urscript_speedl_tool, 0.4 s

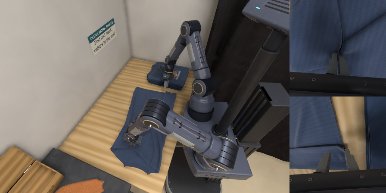R 135 903 932, -14 95 -28, 45 32 84, 32. L -120 961 459, -9 98 15, 97 12 -21, 3. Base. Camera 980, -3 74 67, 100 5 0

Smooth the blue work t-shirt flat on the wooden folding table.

speedl(in_tool([0.089, -0.050, -0.026, -0.22, 0.15, 0.52]), a=5) # right
rq_move(180) # right
speedl(in_tool([0.000, 0.000, 0.000, 0.00, 0.00, 0.00]), a=5) # left
rq_move(255) # left
set_base([0.000, 0.000, 0.000])
